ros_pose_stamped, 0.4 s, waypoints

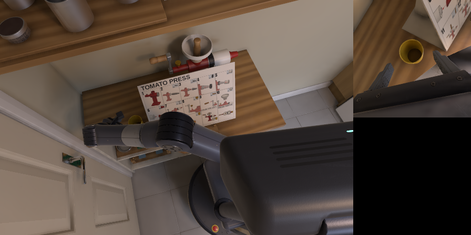R 389 464 116, 41 -40 -82, -70 -71 -1, 92. Base. Camera -21 281 974, 41 -4 -91, -25 -97 -7
pose: {position: {x: 0.3892, y: 0.4637, z: 0.1162}, orientation: {x: 0.881, y: -0.364, z: 0.280, w: 0.112}}
gripper: {position: 0.0919}
base: {forward: 0.0000, left: 0.0000, turn_left: 0.000}

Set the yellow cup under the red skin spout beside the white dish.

pose: {position: {x: 0.4163, y: 0.4390, z: 0.0661}, orientation: {x: 0.883, y: -0.364, z: 0.275, w: 0.115}}
